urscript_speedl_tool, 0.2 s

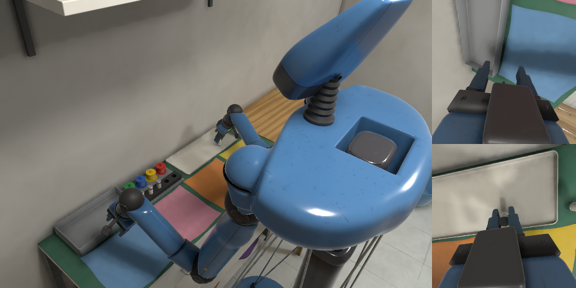R 89 1068 1468, -29 93 23, 61 -1 79, 21. L -285 979 791, -35 89 28, 70 45 -55, 60. Base. Camera 1113, 4 60 80, 100 -7 0

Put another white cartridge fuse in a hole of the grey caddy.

speedl(in_tool([0.008, -0.001, -0.019, 0.00, 0.00, 0.00]), a=5) # right
rq_move(213) # right
speedl(in_tool([0.000, 0.000, 0.000, 0.00, 0.00, 0.00]), a=5) # left
rq_move(92) # left
set_base([0.000, 0.000, 0.00])
